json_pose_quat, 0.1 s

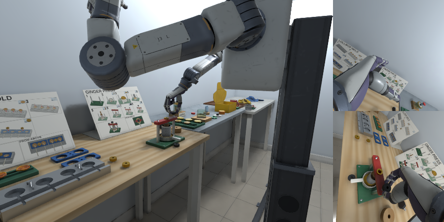R 425 -200 158, -1 0 -100, 77 63 -1, 22, tips 16 28 124, 24 65 125, 6 66 125, -10 43 56, -22 42 51. L 552 137 605, 24 -91 -34, -95 -29 9, 96, tips 15 12 123, 21 -106 124, 4 -106 125, -13 -107 122, -28 -104 102. Base. Camera 2 779 368, 42 -89 -19, -90 -43 1
{"right": {"position": [0.425, -0.200, 0.158], "rotation": [0.002, -0.429, -0.903, 0.003], "gripper": 0.022, "thumb": [0.016, 0.028, 0.124], "index": [0.024, 0.065, 0.125], "middle": [0.006, 0.066, 0.125], "ring": [-0.010, 0.043, 0.056], "little": [-0.022, 0.042, 0.051]}, "left": {"position": [0.552, 0.137, 0.605], "rotation": [0.372, 0.673, -0.465, 0.438], "gripper": 0.096, "thumb": [0.015, 0.012, 0.123], "index": [0.021, -0.106, 0.124], "middle": [0.004, -0.106, 0.125], "ring": [-0.013, -0.107, 0.122], "little": [-0.028, -0.104, 0.102]}, "base": [0.000, 0.000, 0.000]}

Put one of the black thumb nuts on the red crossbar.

{"right": {"position": [0.425, -0.200, 0.156], "rotation": [-0.001, -0.429, -0.903, 0.002], "gripper": 0.007, "thumb": [0.017, 0.044, 0.119], "index": [0.023, 0.058, 0.123], "middle": [0.006, 0.058, 0.122], "ring": [-0.011, 0.043, 0.055]}}
